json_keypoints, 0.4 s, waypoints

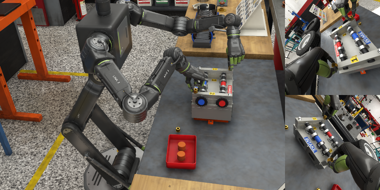R 448 -109 168, -1 -1 -100, 92 40 -1, 3, tips 18 35 123, 16 61 125, 7 44 64, -10 41 57, -21 40 52. L 600 109 168, 0 0 -100, -22 98 0, 4, tips 18 -33 124, 16 -60 125, 7 -44 66, -10 -41 58, -21 -40 53. Base. Camera 560 -1371 1026, -23 79 -57, 97 22 -7
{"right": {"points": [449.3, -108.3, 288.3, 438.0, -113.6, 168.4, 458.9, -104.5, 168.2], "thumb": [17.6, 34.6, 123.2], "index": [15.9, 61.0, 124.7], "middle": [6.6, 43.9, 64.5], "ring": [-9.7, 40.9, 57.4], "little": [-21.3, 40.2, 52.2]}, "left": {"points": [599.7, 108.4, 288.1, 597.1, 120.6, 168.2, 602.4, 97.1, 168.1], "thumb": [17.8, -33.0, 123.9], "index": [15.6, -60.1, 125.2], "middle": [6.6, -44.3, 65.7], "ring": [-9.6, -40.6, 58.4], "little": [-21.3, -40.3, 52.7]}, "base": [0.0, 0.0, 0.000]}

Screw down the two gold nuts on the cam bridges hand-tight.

{"right": {"points": [449.3, -107.3, 288.7, 436.4, -107.7, 168.8, 460.7, -107.5, 168.6], "thumb": [17.3, 33.0, 123.2], "index": [15.5, 63.9, 124.7], "middle": [6.7, 43.9, 65.8], "ring": [-9.7, 40.9, 58.0], "little": [-21.3, 41.3, 52.2]}, "left": {"points": [600.1, 110.2, 287.8, 602.8, 122.8, 167.7, 598.0, 96.8, 167.8], "thumb": [16.3, -30.3, 123.8], "index": [16.5, -62.3, 125.4], "middle": [6.6, -44.3, 67.0], "ring": [-9.6, -39.9, 58.6], "little": [-21.4, -39.7, 53.2]}}
